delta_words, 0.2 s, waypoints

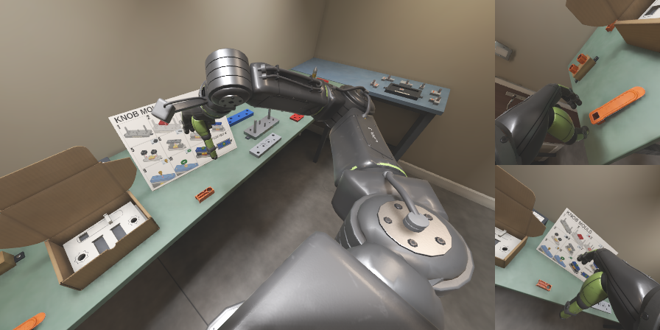R -118 296 370, -6 100 7, -64 -9 76, 96, tips 15 -12 123, 23 106 124, 6 106 125, -10 40 66, -21 39 59. L -598 537 -43, -27 96 -3, 71 18 -68, 45, tips 15 -17 124, 24 -77 125, 7 -77 125, -10 -40 66, -21 -39 60. Base. Head -40 46. Camera 1425, 0 72 69, 100 0 0

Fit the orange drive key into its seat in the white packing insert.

R right 0 tipaway 0t500500500i499500500m500500500r500500500l500500500 L right 5 down 6 away 5 open 1t500501500i500500500m500500500r500500500l500500500
